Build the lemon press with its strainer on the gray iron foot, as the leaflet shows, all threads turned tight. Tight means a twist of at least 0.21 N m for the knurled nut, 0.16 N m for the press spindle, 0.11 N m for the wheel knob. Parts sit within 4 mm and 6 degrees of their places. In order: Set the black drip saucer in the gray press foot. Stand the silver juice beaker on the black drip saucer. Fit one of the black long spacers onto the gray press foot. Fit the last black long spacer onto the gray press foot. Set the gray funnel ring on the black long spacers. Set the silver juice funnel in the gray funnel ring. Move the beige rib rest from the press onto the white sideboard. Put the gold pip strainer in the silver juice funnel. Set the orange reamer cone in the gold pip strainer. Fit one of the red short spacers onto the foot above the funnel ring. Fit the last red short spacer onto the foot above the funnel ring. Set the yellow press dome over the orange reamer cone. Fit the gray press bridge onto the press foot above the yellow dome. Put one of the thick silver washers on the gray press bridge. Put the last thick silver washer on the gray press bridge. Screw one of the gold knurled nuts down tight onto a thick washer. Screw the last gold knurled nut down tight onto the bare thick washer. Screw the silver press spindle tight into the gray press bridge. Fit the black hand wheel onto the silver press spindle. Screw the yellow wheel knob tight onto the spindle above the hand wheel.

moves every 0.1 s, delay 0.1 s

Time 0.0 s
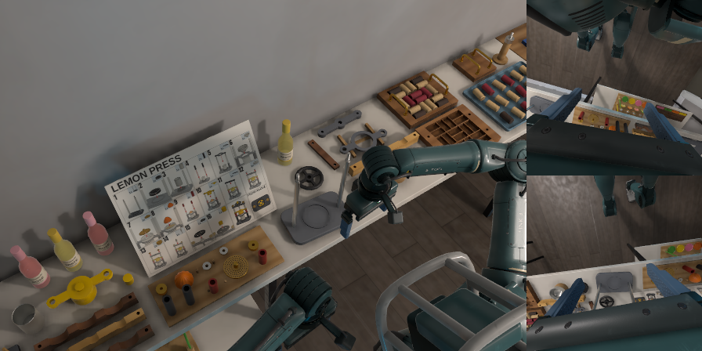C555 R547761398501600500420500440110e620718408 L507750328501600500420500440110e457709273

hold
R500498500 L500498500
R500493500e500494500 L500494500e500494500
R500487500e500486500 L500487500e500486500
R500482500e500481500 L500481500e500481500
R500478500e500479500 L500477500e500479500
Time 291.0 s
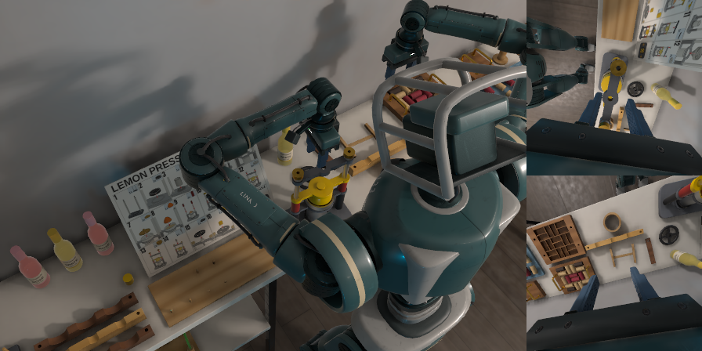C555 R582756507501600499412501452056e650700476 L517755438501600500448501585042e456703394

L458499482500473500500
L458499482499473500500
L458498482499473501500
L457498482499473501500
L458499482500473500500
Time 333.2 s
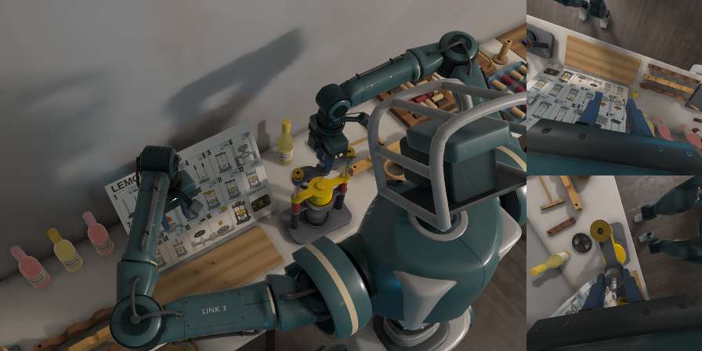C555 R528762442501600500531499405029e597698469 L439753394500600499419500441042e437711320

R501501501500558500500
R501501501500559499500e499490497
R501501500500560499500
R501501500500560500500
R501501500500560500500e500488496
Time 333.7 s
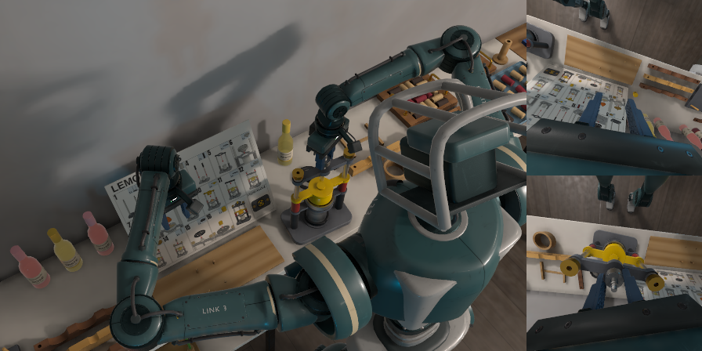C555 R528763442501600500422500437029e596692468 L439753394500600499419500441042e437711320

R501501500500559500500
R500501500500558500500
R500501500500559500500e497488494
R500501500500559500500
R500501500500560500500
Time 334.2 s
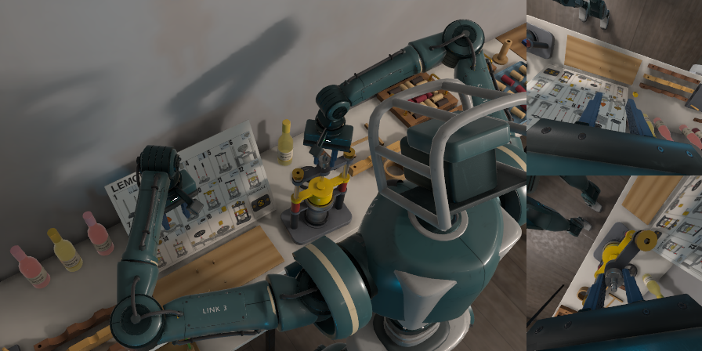C555 R528763442501600500410501543029e595686465 L439753394500600499419500441042e437711320

R500501500500554500500e497488494
R500501500500534500500
hold
hold
hold
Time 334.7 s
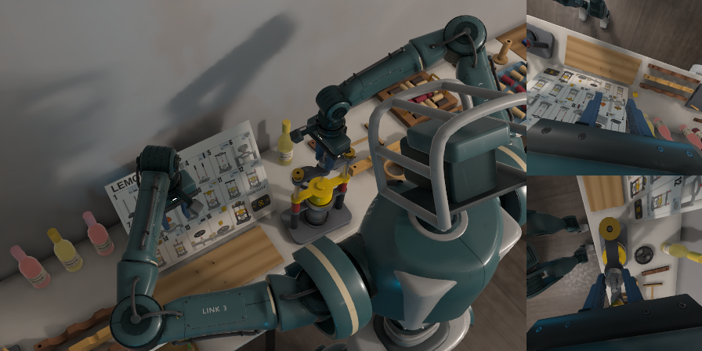C555 R528763442501600500443501582029e595682463 L439753394500600499419500441042e437711320

R500500500500500500510
R500500500500500500509
hold
hold
R500500500500487500500
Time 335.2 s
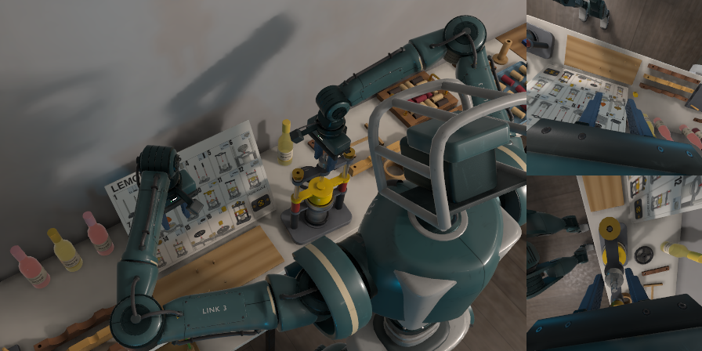C555 R528763442501600500443501582038e595682463 L439753394500600499419500441042e437711320

R500500500500463500500
R500500500500447500500e502510505
R500500500500442500500
R500500501500440500500
R500500500500441500500e502511505
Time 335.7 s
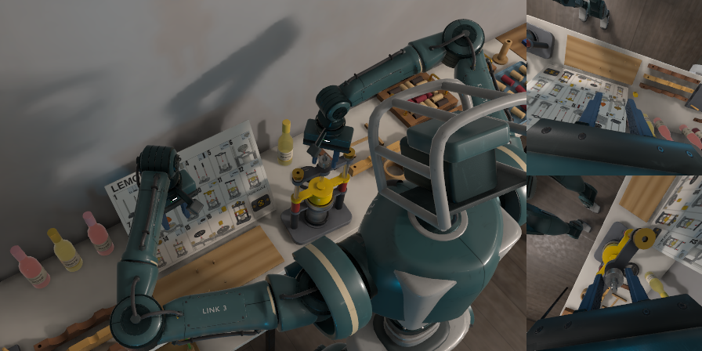C555 R528763442501600500400501505038e596688466 L439753394500600499419500441042e437711320

R500500500500442500500
R500500500500442499500
R500500500500442500500e500509503
R500500500500441500500
R500501500500441500500
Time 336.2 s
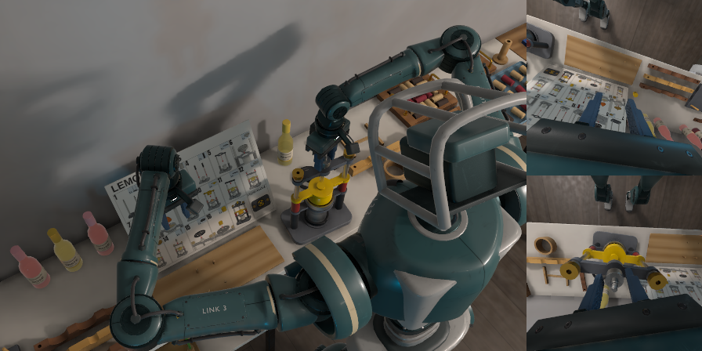C555 R528763442501600500442500419038e596693468 L439753394500600499419500441042e437711320

R500500500500442500500e500508502
R500500501500441500500
R500500500500440500500
R500500500500440500500e500508502
R500500500500441500500
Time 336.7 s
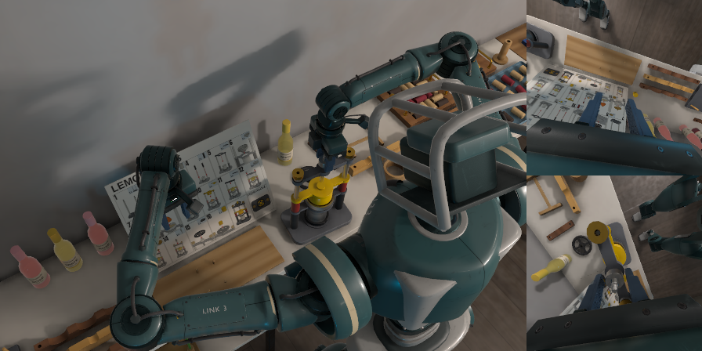C555 R528763442501600500556499417038e597699470 L439753394500600499419500441042e437711320

R500500500500441500500e499505501
R500500500500442500500
R500500500500442500500
R500501500500442500500e500505501
R500500500500442500500
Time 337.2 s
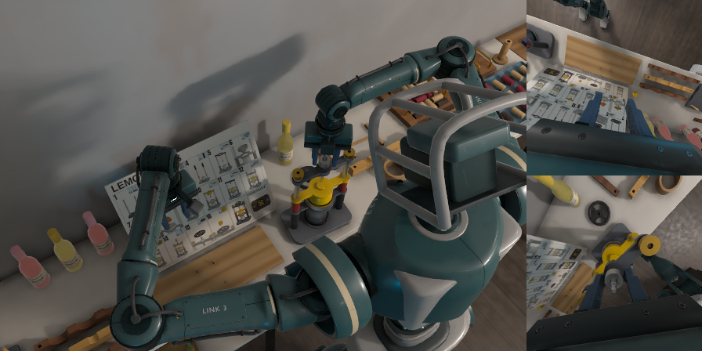C555 R528763442501600499600499502038e597702470 L439753394500600499419500441042e437711320

R500500500500441500500
R500500500500440500500e500506501
R500500500500441500500
R500500500500442500500
R500500500500441500500e501504501
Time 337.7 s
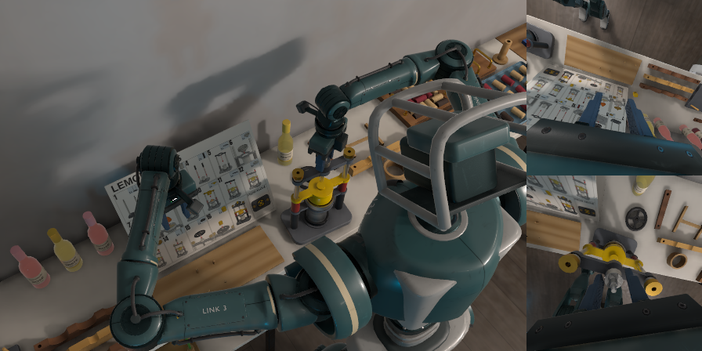C555 R528763442502600500532500595038e596706471 L439753394500600499419500441042e437711320

R500500500500455500480
R500500500500478500500
hold
hold
hold
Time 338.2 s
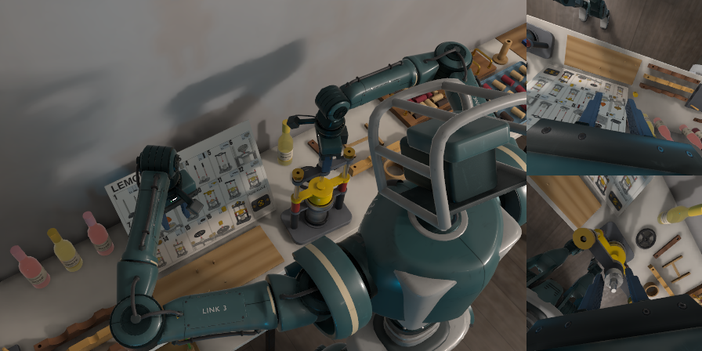C555 R528763442501600500491500600038e596707471 L439753394500600499419500441042e437711320

hold
hold
hold
R500500501500513500500
R500500501500537500500
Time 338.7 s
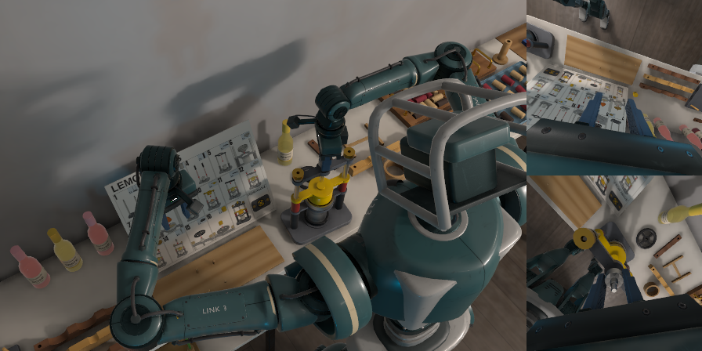C555 R528763442501600500494500600029e596707471 L439753394500600499419500441042e437711320

R500501501500554500500e500494499
R500501501500558500500
R500501501501558500500
R500501501501559500500e500493499
R500501501500559500500
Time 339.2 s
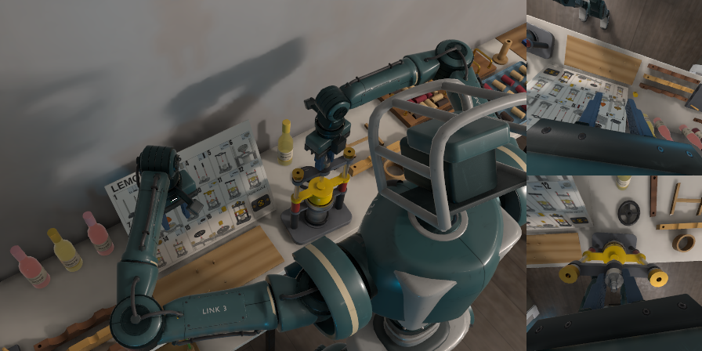C555 R528763442501600500580499559029e596705471 L439753394500600499419500441042e437711320

R500501501500559500500
R500501501501558500500e499491498
R500501501501559500500
R500501501500559500500
R501501501500559500500e499493498
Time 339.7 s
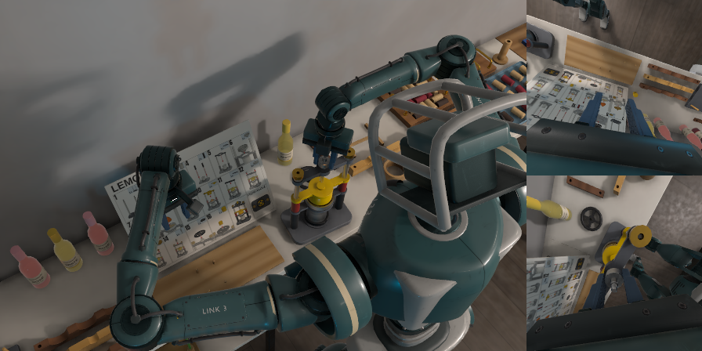C555 R528764442501600500583499445029e597701470 L439753394500600499419500441042e437711320

R501501501500559500500
R501501501500559500500
R501501501500559500500e499490497
R501501501500559500500
R501501501500559500500
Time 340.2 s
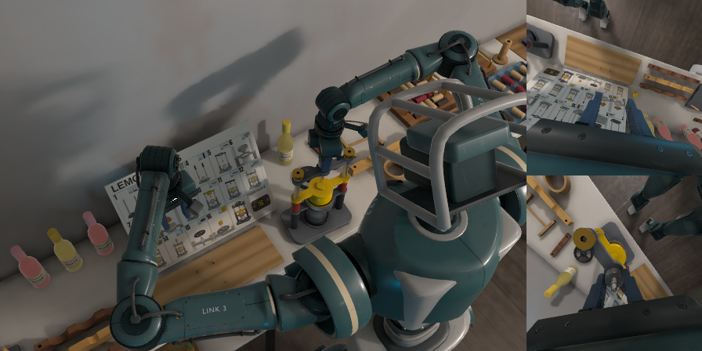C555 R528764442501600500487500401029e596696469 L439753394500600499419500441042e437711320

R501501501500558500500e498492497
R501501500500559500500
R501501500500560500500
R500501500500559500500e498489496
R500501500500559500500
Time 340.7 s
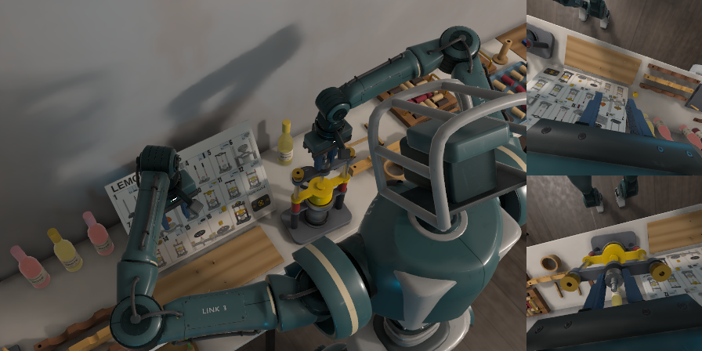C555 R528764442501600500410501457029e596693468 L439753394500600499419500441042e437711320

R500501500500558500500
R500501500500559500500e498488495
R500501500500558500500
R500501500500559500500
R500501500500545500500e498490495
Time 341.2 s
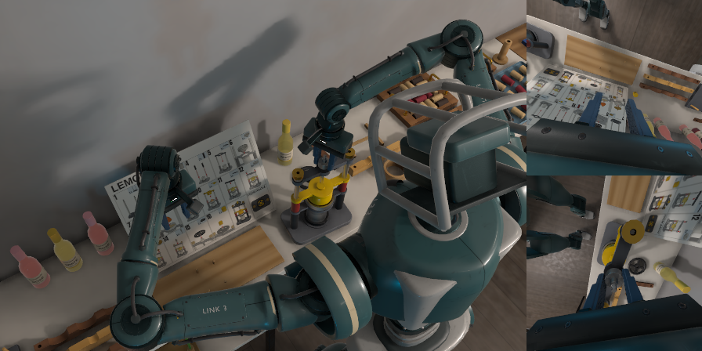C555 R528765442501600500421501561029e595687465 L439753394500600499419500441042e437711320

R500500500500522500500
hold
hold
R500500500500500500510
R500500500500500500509
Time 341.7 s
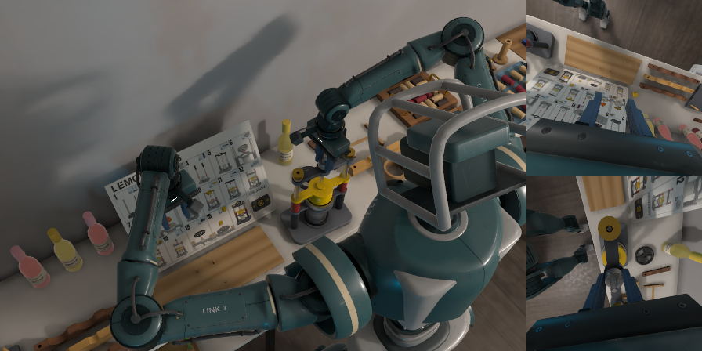C555 R528765442501600500443501582029e594684464 L439753394500600499419500441042e437711320

hold
hold
R500500500500495500500
R500500500500475500500
R500500500500454500500
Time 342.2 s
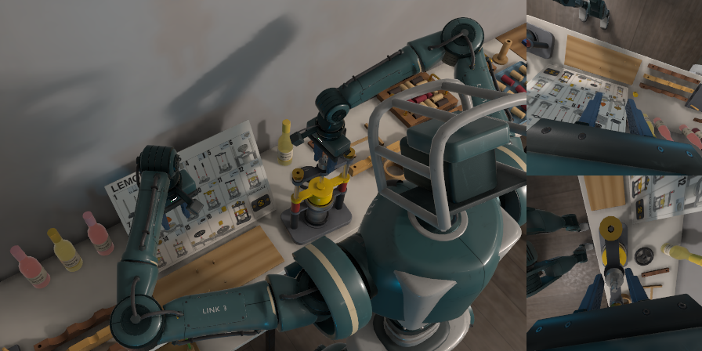C555 R528765442501600500431501572038e595686465 L439753394500600499419500441042e437711320

R500500500500444500500e502511505
R500500501500441500500
R500500500500441500500
R500500500500442500500e502509504
R500500500500441499500
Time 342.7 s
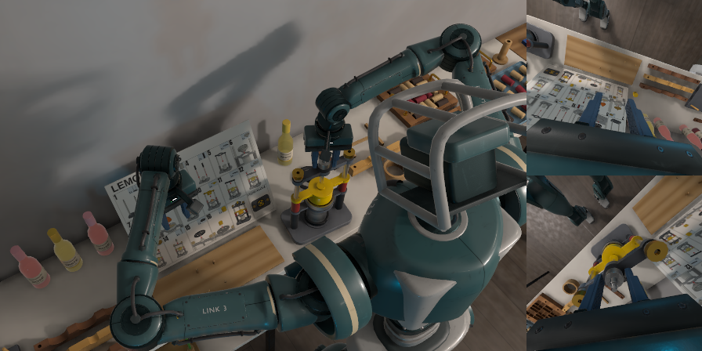C555 R528765442501600500404501473038e596692467 L439752394500600499419500441042e437711320

R500500500500441500500
R500501500500442500500e502508503
R500500500500440500500
R500500500500441500500
R500500501500442500500e501507502
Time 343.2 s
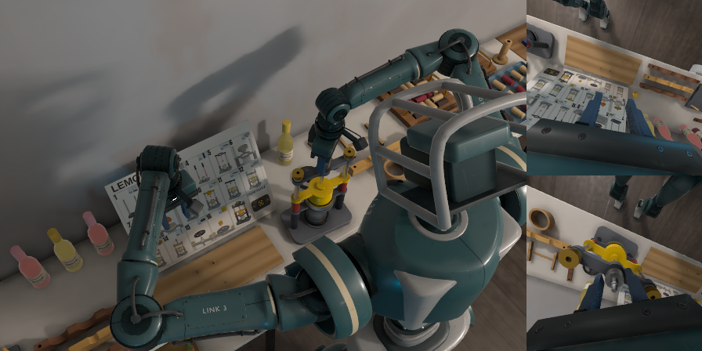C555 R528765442501600500482500402038e596697469 L439753394500600499419500441042e437711320

R500500500500442499500
R500500500500442500500
R500500500500442500500e499506501
R500500500500442500500
R500500500500441500500
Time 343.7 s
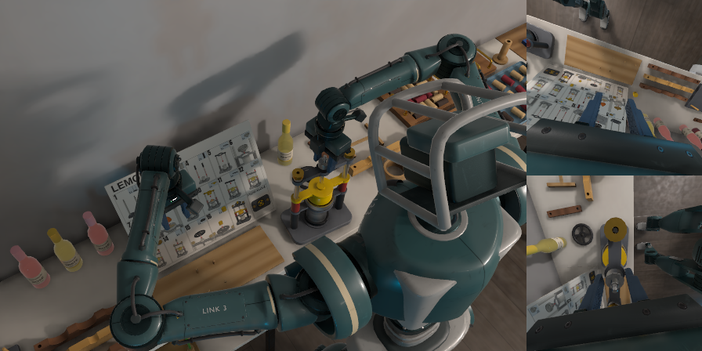C555 R528765442501600500580499440038e596701470 L439752394500600499419500441042e437711320

R500500500500442500500e500505501
R500500500500442500500
R500500500500442500500
R500501500500441500500e501504501
R500500500500442500500
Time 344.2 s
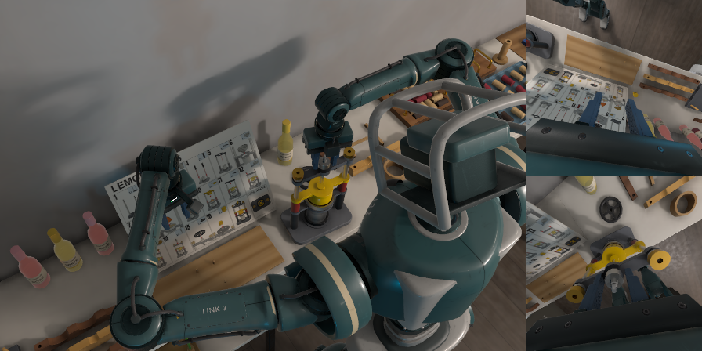C555 R528765442501600500590499544038e596704471 L439753394500600499419500441042e437711320

R500500500500441500500
R500500500500441500500e501504501
R500500500500441500500
R500500500500445500480
R500500500500466500500
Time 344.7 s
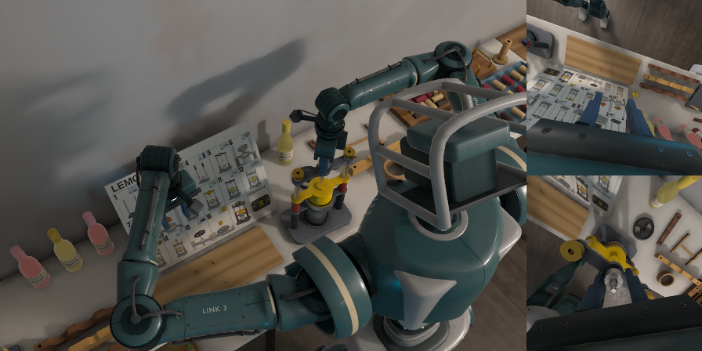C555 R528765442501600500512500599038e596706471 L439752394500600499419500441042e437711320

R500500500500488500500
hold
R500500501500504500500
R500500501500525500500e499496499
R500501501500547500500
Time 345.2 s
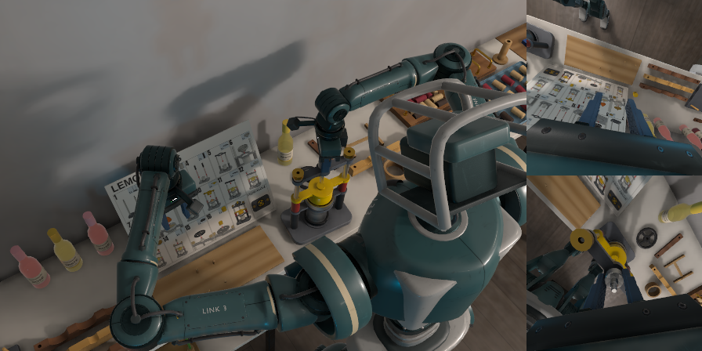C555 R528765442501600500506500600029e596707471 L439753394500600499419500441042e437711320

R500501501500558500500e500494499
R500501501500558500500
R500501501500558500500
R500501501500559500500e500494499
R500501501500560500500
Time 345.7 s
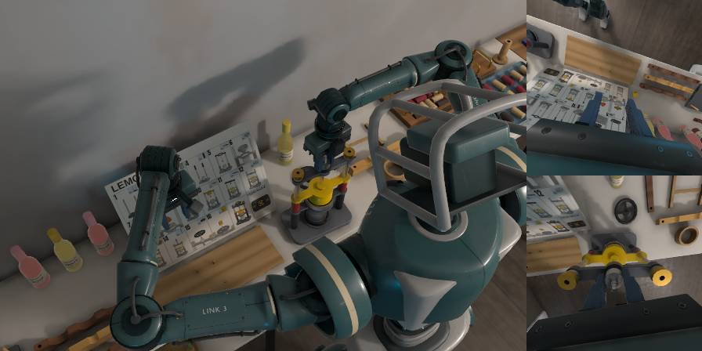C555 R528765442501600500592499540029e596704471 L439752394500600499419500441042e437711320

R500501501501559500500
R500501501501559500500e500493499
R500501501500559500500
R500501501500560500500
R500501501500559500500e499492498
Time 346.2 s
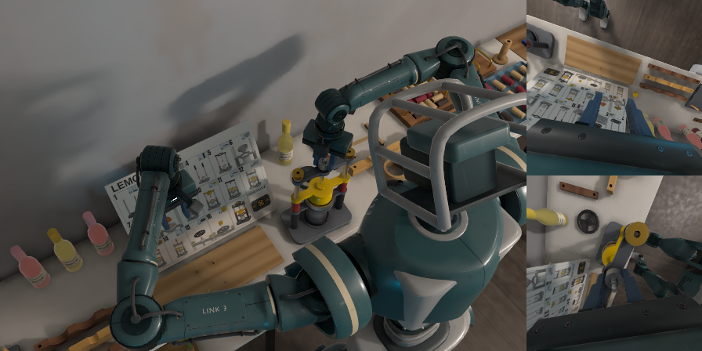C555 R528766442501600500576499436029e596702470 L439753394500600499419500441042e437711320

R500501501500558500500
R500501501500558500500
R500501501500559500500e499492498
R500501501500559500500
R500501501500559500500
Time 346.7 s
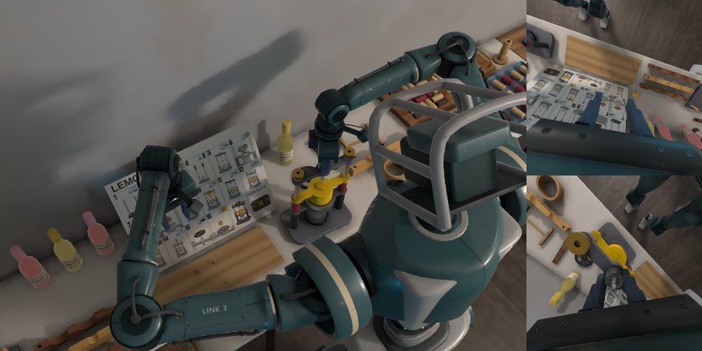C555 R528766442501600500477500403029e596698469 L439752394500600499419500441042e437711320

R500501501500559500500e499491497
R500501501500558500500
R500501501500559500500
R500501501500559500500e497490496
R500501500500558500500
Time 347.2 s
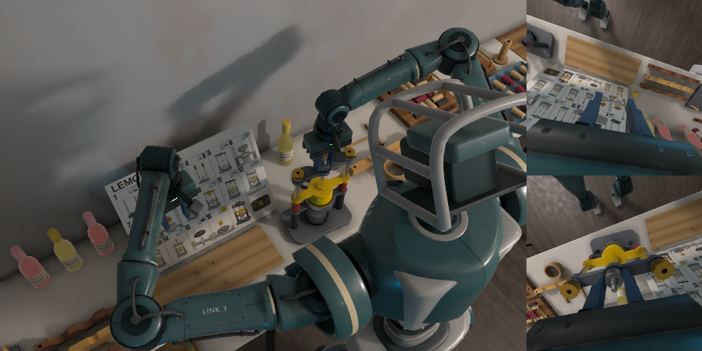C555 R528766442501600500403501476029e596693468 L439752394500600499419500441042e437711320

R500501500500560500500
R500501500500559500500e497489495
R500501500500558500500
R500501500500556500500
R500500500500535500500
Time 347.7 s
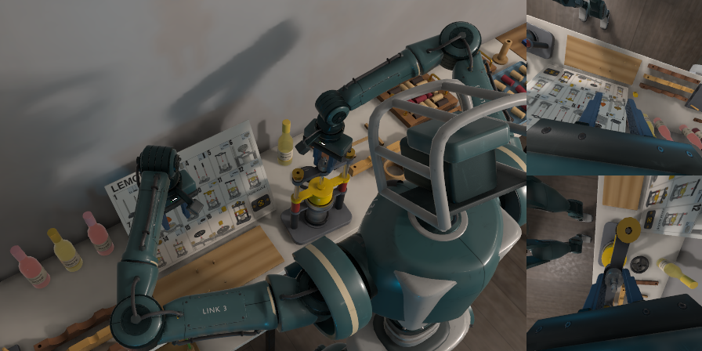C555 R528767442501600500434501575029e595688466 L439753394500600499419500441042e437711320

R500500500500513500500
hold
hold
R500500500500500500510
R500500500500500500509
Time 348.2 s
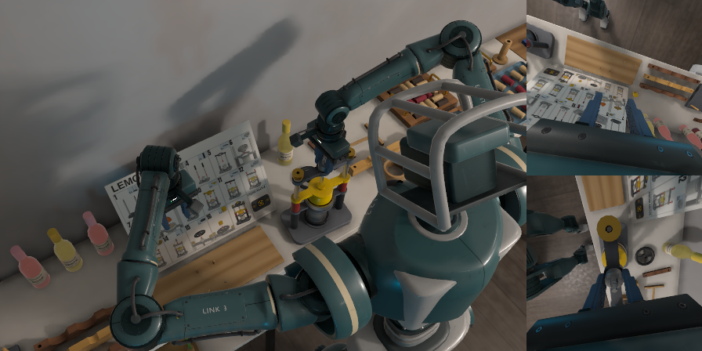C555 R528767442501600500443501582034e595687465 L439753394500600499419500441042e437711320

hold
hold
R500500500500496500500
R500500500500476500500e500502501
R500500500500456500500
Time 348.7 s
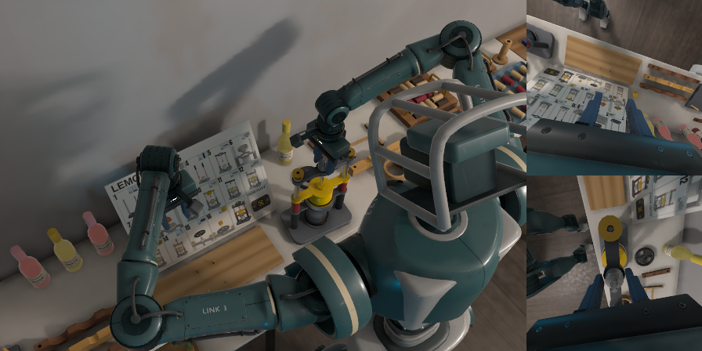C555 R528767442501600500431501573038e595688466 L439752394500600499419500441042e437711320

R500500500500447500500
R500500501500445500500e500509503
R500500501500445499500
R500500500500445500500
R500500500500444500500
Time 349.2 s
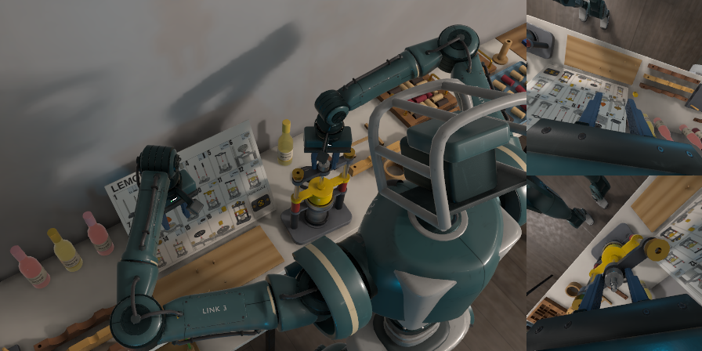C555 R528767442501600500402501479038e595693468 L439753394500600499419500441042e437711320

R500500500500444500500e500507502
R500500500500444500500
R500500500500448500480
R500501500500467500500
hold
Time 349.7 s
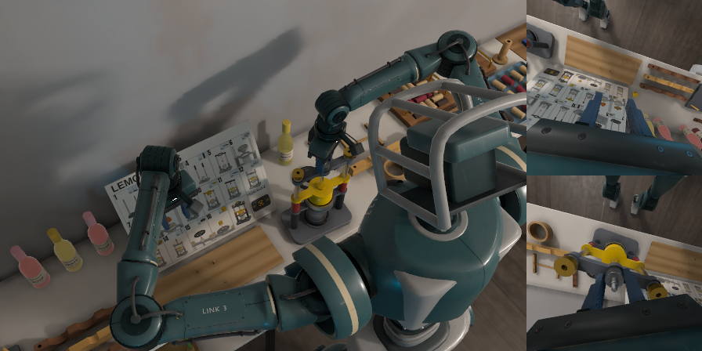C555 R528767442501600500456500410030e596698469 L439753394500600499419500441042e437711320

hold
R501501501500503500500
R501501501500517500500e499494498
R501501500500533499500
R500501500500540500500
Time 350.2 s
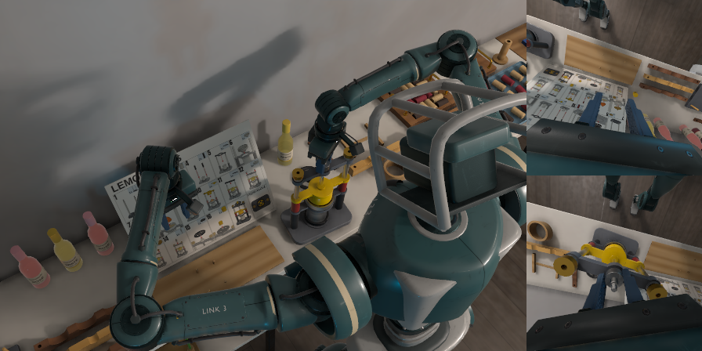C555 R528767442501600500437500423029e596696469 L439753394500600499419500441042e437711320

R500501500500540500500
R500501500500533500500
R500501500500525500500e499494498
R500501500500522500500
R500501500500521500500
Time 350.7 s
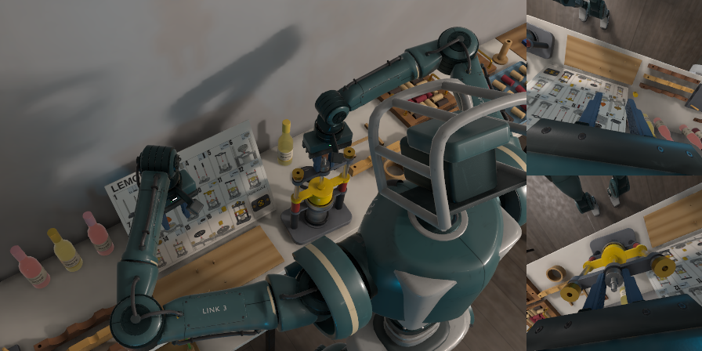C555 R528767442501600500405501470029e596693468 L439753394500600499419500441042e437711320

R500501500500521500500
R500501500500520500500
R500501500500520500500
R500501500500519500500
R500501500500513500500
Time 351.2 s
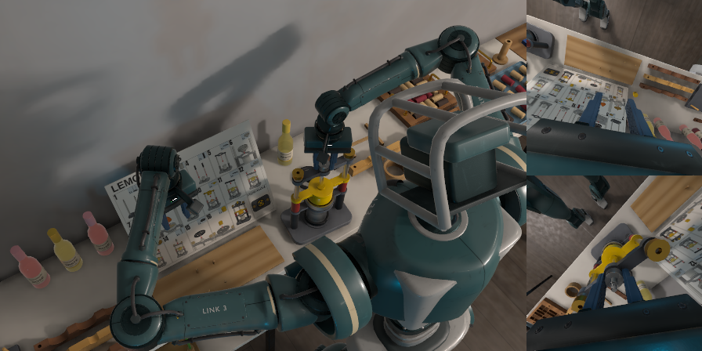C555 R528767442501600500400501504029e595693468 L439753394500600499419500441042e437711320

hold
hold
R500501500500508500500e499496498
R500501500500514500500
R500501500500510500500
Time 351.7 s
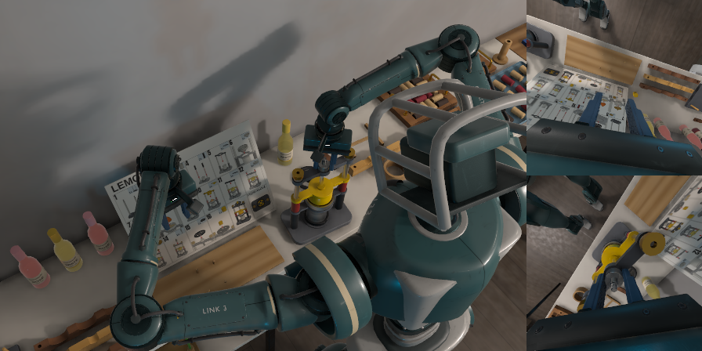C555 R528767442501600500402501518029e595692467 L439753394500600499419500441042e437711320

hold
hold
R500501500500501500513
hold
R500500500
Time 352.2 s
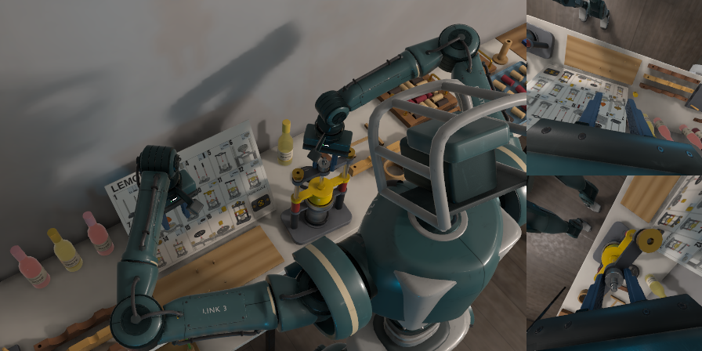C555 R528767442501600500403501524042e595691467 L439753394500600499419500441042e437711320

hold
hold
hold
R500491500
R500481500
R499471500
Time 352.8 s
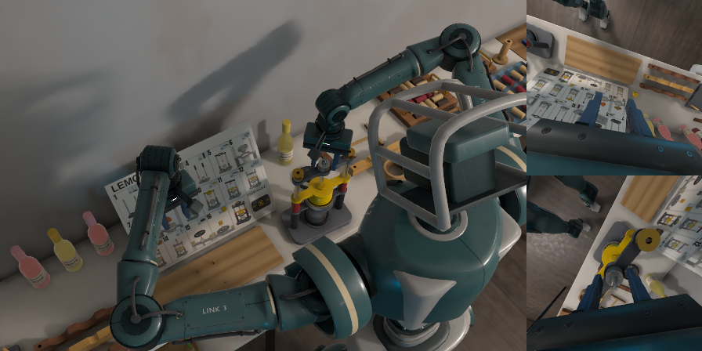C555 R528763442501600500403501524042e596690466 L439753394500600499419500441042e437711320

R499468502500498500540
R499479509500491500540
R499493516500484499540
R499504520500479499540e504507504
R499508522500477500540e503509504
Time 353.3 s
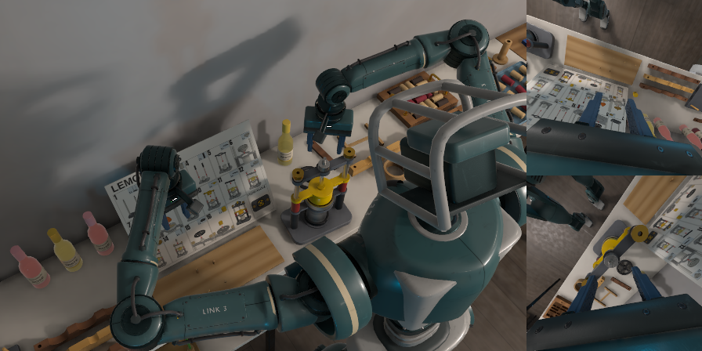C555 R527755448501600500400501503071e598688466 L439752394500600499419500441042e437711320

R498510522500477500536e503511505
R498510522500477500500e502513505
R498511522500477500500e501512504
R499511522500477500500e500510503
R499510522500477500500
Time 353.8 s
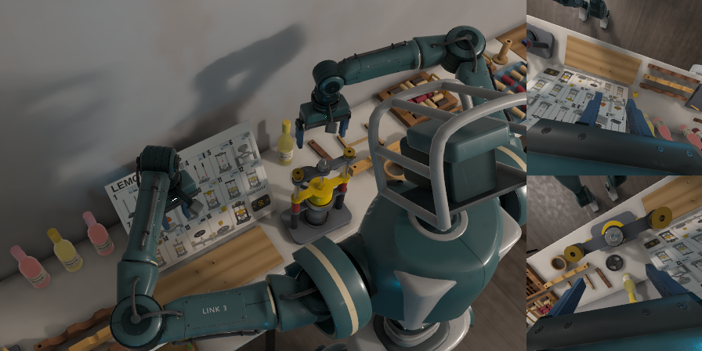C555 R526760459501600499406501465107e599694469 L439753394500600499419500441042e437711320

R498510522500477500500
R498513522501477500500
R498516522501476500500
R498520522500476500500
R498526521500477500500
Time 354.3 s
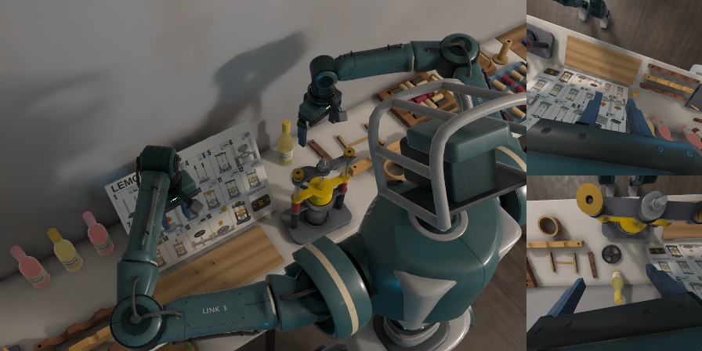C555 R525768472501600500434501425107e598702471 L439753394500600499419500441042e437711320

R499536518500480500500e495518502
R499545515500483500500
R499550509501489501500
R500553504
R500553501500498500500e490527499
